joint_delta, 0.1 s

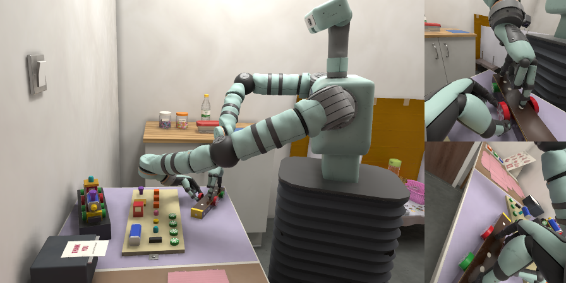R joints 98 20 -111 93 77 -19 29, 392 112 38, 0 0 -100, 12 99 0, 57, tips 13 -10 103, 13 82 105, 6 36 62. L joints 63 23 -55 33 156 -132 -10, 438 147 21, -75 14 -64, 9 99 11, 18, tips 13 -17 104, 12 -58 106, 5 -38 54. Torso joints 261. Base. Camera 145 1145 517, 24 -93 -27, -96 -26 5

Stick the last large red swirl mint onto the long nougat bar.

R504490490492517496493485t500500500i500492502m500501499 L479516519549484507521485t501492500i502507499m500500500 B500500500
